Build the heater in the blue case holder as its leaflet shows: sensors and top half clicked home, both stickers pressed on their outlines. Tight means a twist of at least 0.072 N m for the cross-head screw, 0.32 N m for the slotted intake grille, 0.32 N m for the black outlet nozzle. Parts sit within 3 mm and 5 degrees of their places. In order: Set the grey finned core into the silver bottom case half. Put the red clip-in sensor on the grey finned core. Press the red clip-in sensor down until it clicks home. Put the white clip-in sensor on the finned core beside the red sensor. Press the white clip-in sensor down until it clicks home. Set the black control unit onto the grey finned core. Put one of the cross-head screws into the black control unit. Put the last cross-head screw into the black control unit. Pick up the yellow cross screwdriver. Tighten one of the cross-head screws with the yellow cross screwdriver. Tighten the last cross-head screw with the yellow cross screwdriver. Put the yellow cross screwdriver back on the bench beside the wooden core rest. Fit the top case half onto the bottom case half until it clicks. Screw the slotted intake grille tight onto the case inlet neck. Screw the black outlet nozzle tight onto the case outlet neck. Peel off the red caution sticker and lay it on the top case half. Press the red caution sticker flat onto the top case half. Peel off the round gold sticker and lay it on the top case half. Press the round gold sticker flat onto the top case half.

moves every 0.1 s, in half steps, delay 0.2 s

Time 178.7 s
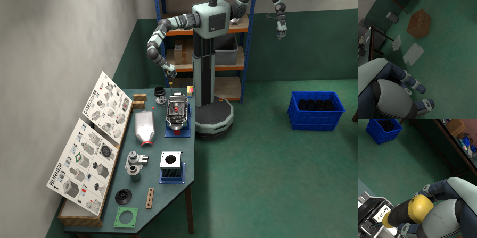C543 R469741604495600507600506495024t512519605i520557606m505554604r492536547e463683670 L664729689501600500494500600005t513474604i513448606m505464563r491466556e634638761

hold
Rt502523493
R498504504501506502500
R497504502501542502500
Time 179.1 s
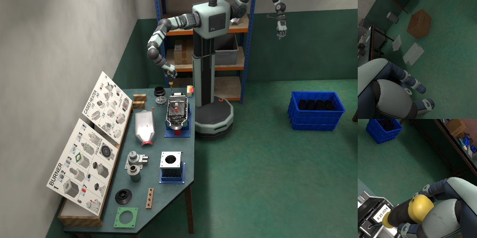C543 R469741604495600507600506495024t512519605i520557606m505554604r492536547e463683670 L664729689501600500494500600005t513474604i513448606m505464563r491466556e634638761

R497504502502584499500
R495502507500608497500
R493502508499616498500
R493502508500618500500e515422552
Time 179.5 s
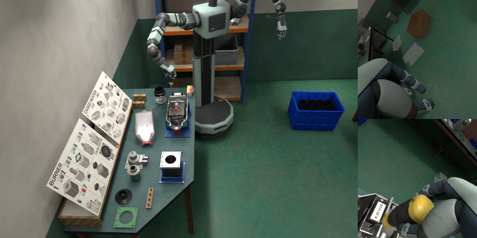C543 R469741604499600510584506446024t512519604i520557606m505554604r492536547e460670678 L664729689501600500494500600005t513474604i513448606m505464563r491466556e634638761

R495502507500618500500
R498502507500616500500
R499502508500616500500
R499502508500616500500
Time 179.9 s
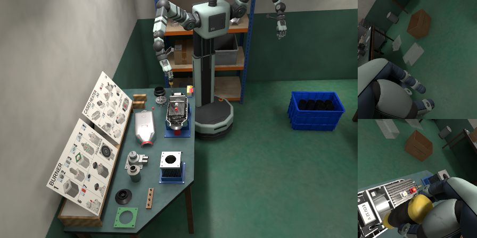C543 R468741605507600507512506401024t512519604i520557606m505554604r492536547e465655688 L664729689501600500494500600005t513474604i513448606m505464563r491466556e634638761

R501502507500616500500
R503500508502616499500
R506500508502618499500
R507502505500618500500
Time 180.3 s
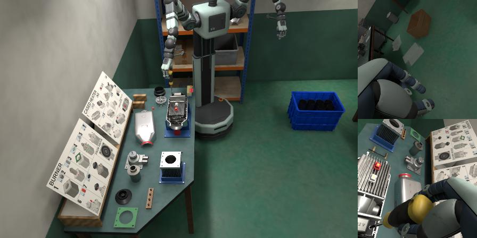C543 R467741606510600500432506427024t512519604i520557606m505554605r492536547e480650683 L664729689501600500494500600005t513474604i513448606m505464563r491466556e634638761

R508500504500616500500
R508500504499616498500
R507500505499612498500
R508492504500578497500
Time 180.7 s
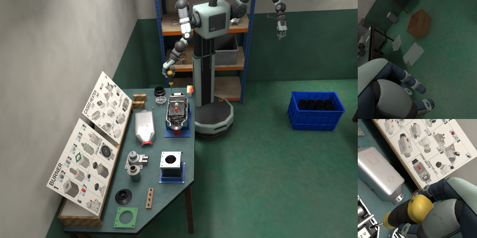C543 R468741607505600492400505505024t512519604i520557606m505554605r492536547e498660670 L665729689501600500494500600005t513474604i513448606m505464563r491466556e634638761

R507482502502532499500
R498480504500472500500
R494488505500418500500
R494494505500390500500
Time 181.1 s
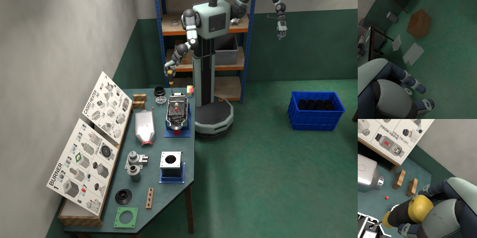C543 R468739606503600492405505530024t511519604i520557606m505554605r492536547e503665666 L665730689501600500494500600005t513474604i513448606m505464563r491466556e634638761

R497498502500384500500
R498500497500384500500
R498500494500384500500
R498500494500384500500
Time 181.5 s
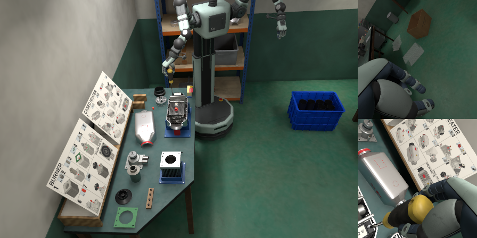C543 R468738607509600497414506449024t511519604i520557606m505554605r492536547e487651680 L664729690501600500494500600005t513474604i513448606m505464563r491466556e634638761

R498498497497384500500
R498498497497384500500
R499498498500384500500
R500498497500382500500
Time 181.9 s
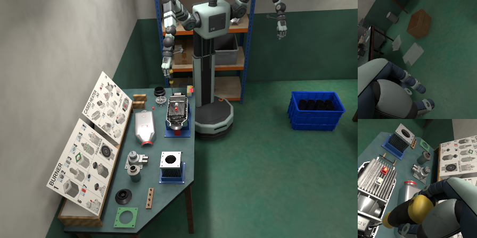C543 R468739606508600505483506402024t511519604i520557606m505554605r492536547e469652689 L664729689501600500494500600005t513474604i513448606m505464563r491466556e634638761

R502498496500382500500
R503500498500382500500
R506498501498384501500
R507498502498386501500
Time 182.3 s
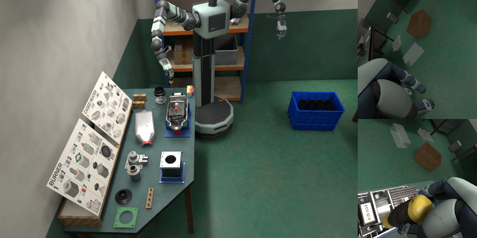C543 R468738604502600510566506425024t511519604i520557606m505554605r492536547e461663683 L664729689501600500494500600005t513474604i513448606m505464563r491466556e634638761

R504498505500388503500
R499500508501420502500e514580450
R499498508502464499500
hold
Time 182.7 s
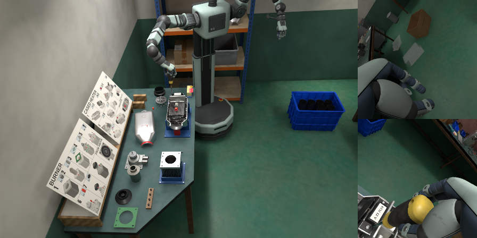C543 R468739604494600508599506491024t511519604i520557606m505554605r492536547e463682671 L664729689501600500494500600005t513474604i513448606m505464563r491466556e634638761

hold
hold
R502498503
hold
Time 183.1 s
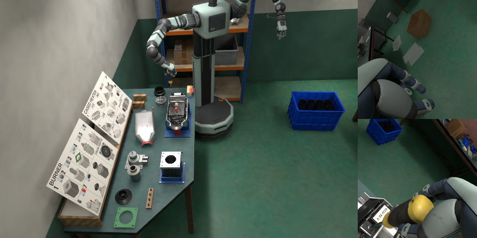C543 R468738605495600508600505495024t511519604i520557606m505554605r492536547e463683670 L664729689501600500494500600005t513474604i513448606m505464563r491466556e634638761

R506498501t504522493i498486495
hold
R502496503
hold
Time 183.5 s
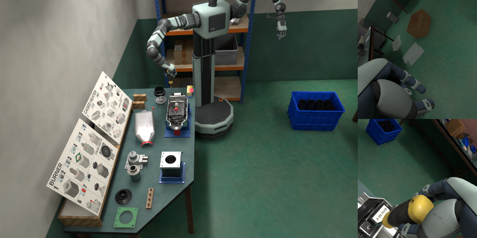C543 R469739604495600508600505495024t512519604i519557606m505554605r492536547e463683670 L664729689501600500494500600005t513474604i513448606m505464563r491466556e634638761

hold
R500500503
R500500500
R501504502
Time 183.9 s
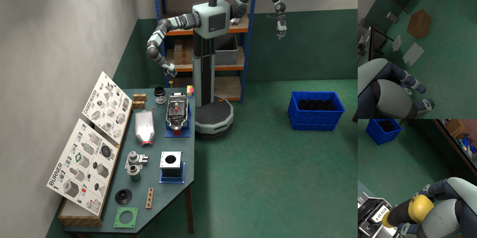C543 R469739604495600508600505495024t513519604i519557605m505554605r492536547e463683670 L664729689501600500494500600005t513474604i513448606m505464563r491466556e634638761

R501506504
R501508504
R501510504498508501500
R500506503498546501500
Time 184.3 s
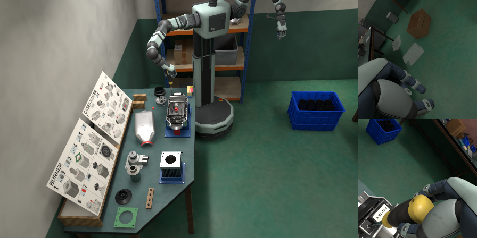C543 R469741604495600508600505495024t513519604i519557605m505554604r492536547e463685669 L664729689501600500494500600005t513474604i513448606m505464563r491466556e634638761

R498500504500586500500t501523494
R493500508500610497500
R489500509500616497500
R490500510500616500500
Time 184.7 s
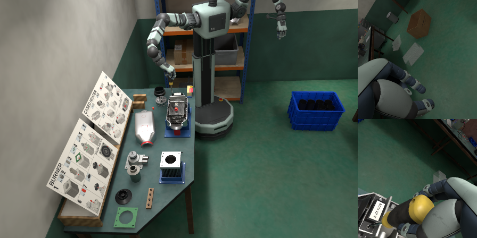C543 R468741604500600510582506444024t512518604i519556605m505554604r492536547e461670678 L664729689501600500494500600005t513474604i513448606m505464563r491466556e634638761

R493500508500616500500
R496500508500616500500
R500500510500616500500
R502500512500616500500
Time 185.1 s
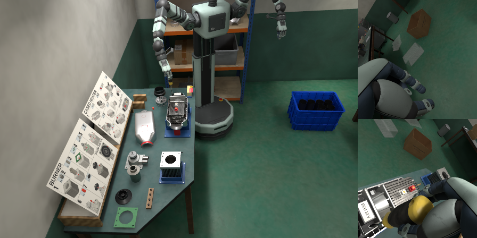C543 R466741605508599507510506401024t511518605i519556605m505554604r492536547e465655688 L664729689501600500494500600005t513474604i513448606m505464563r491466556e634638761

R503500510500616500500
R507500509500616500500
R511500507500616500500
R511498504500616500500
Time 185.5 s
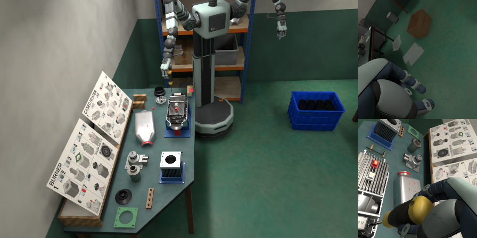C543 R466741607510600499430506429024t511518605i519556605m505554604r492536547e480650683 L664729689501600500494500600005t513474604i513448606m505464563r491466556e634638761

R512500506500616500500
R514500504500618500500t504523493i499487496
R512498503500612497500
R511490501500572497500
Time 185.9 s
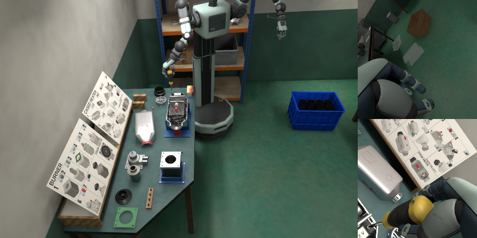C543 R468741608504600492400505508024t511518605i520556605m505554604r492536547e498659670 L665729689501600500494500600005t513474604i513448606m505464563r491466556e634638761

R507482502499522498500
R497482505500462500500
R489490506501410502500
R490496503500386500500
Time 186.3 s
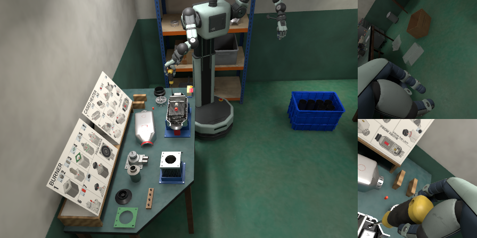C543 R469739607503600492404505527024t512519604i520556605m505554604r492536547e501663667 L665730689501600500494500600005t513474604i513448606m505464563r491466556e634638761

R493498498500382500500
R495500494500384500500
R497500492500384500500
R497500492500384500500
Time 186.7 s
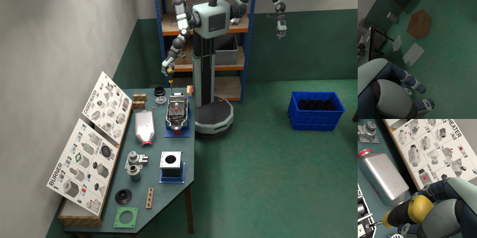C543 R467738608509600498416506445024t512519604i520557605m505554604r492536547e485650681 L664729690501600500494500600005t513474604i513448606m505464563r491466556e634638761

R497500492500384500500
R497498492499382498500
R499498493499382498500
R502498493498382501500
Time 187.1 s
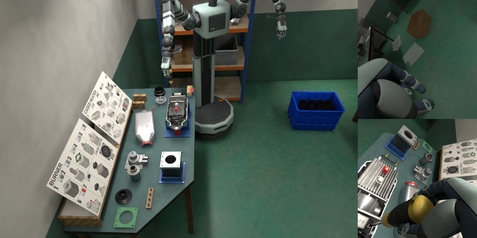C543 R467739606508600506488507401024t512519604i520556605m505554604r492536547e468652689 L664729689501600500494500600005t513474604i513448606m505464563r491466556e634638761

R503498495498384501500
R506498495500384500500
R509498498500384500500
R508498501500386500500
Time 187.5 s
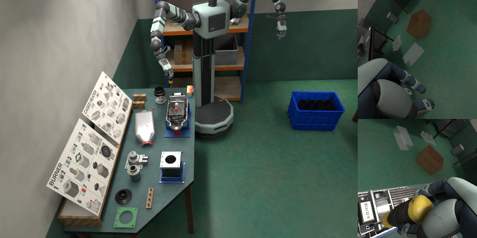C543 R468738604502600509568506427024t512519604i520557605m505554604r492536547e461664682 L664729689501600500494500600005t513474604i513448606m505464563r491466556e634638761

R507498505500390503500e518600432
R502500509500428500500e521566455
R503496508502472499500
R503494508
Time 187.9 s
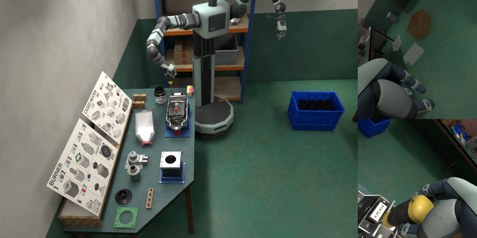C543 R468739603495600508600506492024t512519604i520557605m505554604r492536547e463682670 L664729689501600500494500600005t513474604i513448606m505464563r491466556e634638761

hold
hold
hold
R501500502
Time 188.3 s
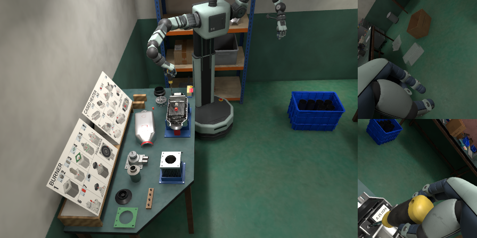C543 R469738604495600508600506495024t512519604i520557605m505554604r492536547e464683670 L664729689501600500494500600005t513474604i513448606m505464563r491466556e634638761

R502502503
R501504504
R501506504
R501508504
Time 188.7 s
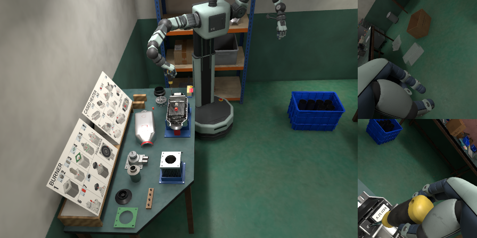C543 R469739603495600508600506495024t512519604i520557605m505554604r492536547e464683669 L664729689501600500494500600005t513474604i513448606m505464563r491466556e634638761

R501510504500508500500
R500506503500546500500
R495502504500586500500
R492500509499608498500e486408562
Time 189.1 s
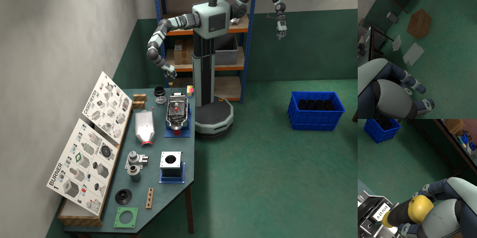C543 R469741603496600509598506481024t512519604i520557605m505554604r492536547e462680672 L664729689501600500494500600005t513474604i513448606m505464563r491466556e634638761

R490500510499616498500e499412560
R492500509499618498500t504523493i497486495m500490495e508424555
R495500509500616500500e518438545
R497500510500616500500e531446529
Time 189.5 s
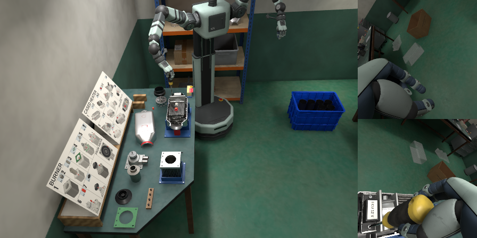C543 R467741605504600509551506414024t512519604i520557605m505554604r492536547e461662685 L664729689501600500494500600005t513474604i513448606m505464563r491466556e634638761

R499500511500616500500e547456508
R502500512500616500500e564466487
R504498512500616500500e578478466
R507498509500616500500e588494450
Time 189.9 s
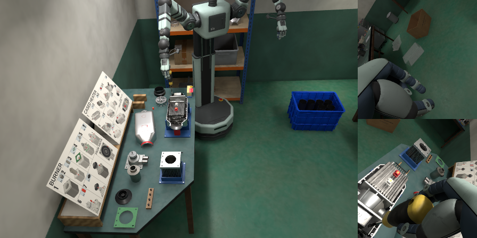C543 R466742607510599503467506406024t513518605i519557605m505553604r492536547e470652688 L664729689501600500494500600005t513474604i513448606m505464563r491466556e634638761

R509498505500616500500
R512498506500616500500
R512498506500616500500t502523493i499487496m500491496
R514498504500618500500
